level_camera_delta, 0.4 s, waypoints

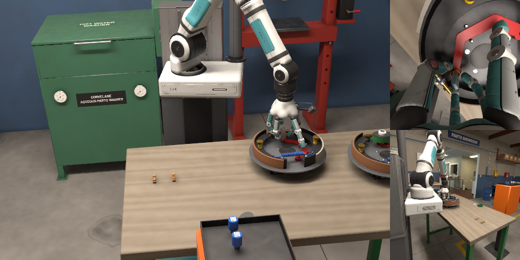R 292 929 1634, 1 100 1, -97 2 -25, 28, tips 0 -21 147, 100 -33 140, 13 18 147, -14 19 146, -94 -30 144. Base. Camera 1006, -2 48 88, 100 4 0

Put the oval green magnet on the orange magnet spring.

R494456485500500500502t500498500i511497491m500501500r500501500l483494488 B500500500
